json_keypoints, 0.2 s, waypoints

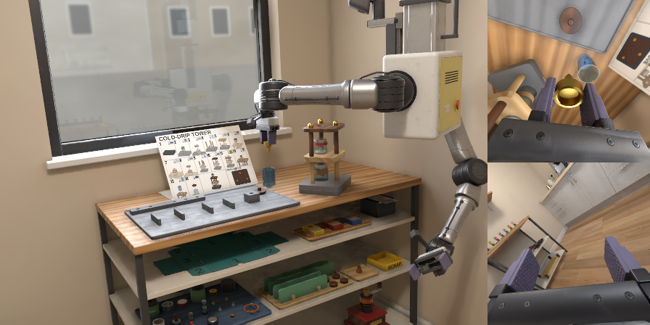R -97 238 681, -7 100 5, 85 8 -52, 94. L 618 68 1023, 0 0 -100, 96 -29 0, 37. Base. Camera -512 1635 1344, 62 -76 -21, -78 -62 -6
{"right": {"points": [-89.0, 118.5, 675.6, -145.5, 233.4, 711.1, -48.6, 242.8, 651.8]}, "left": {"points": [617.5, 68.2, 1142.9, 645.1, 60.1, 1022.9, 590.5, 76.6, 1022.8]}, "base": [0.0, 0.0, 0.000]}

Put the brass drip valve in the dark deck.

{"right": {"points": [-89.4, 118.2, 675.8, -145.9, 233.1, 711.3, -49.1, 242.5, 651.9]}, "left": {"points": [594.8, 34.1, 1177.9, 603.7, 31.3, 1057.8, 584.4, 36.6, 1057.9]}, "base": [0.2, -0.1, 0.000]}
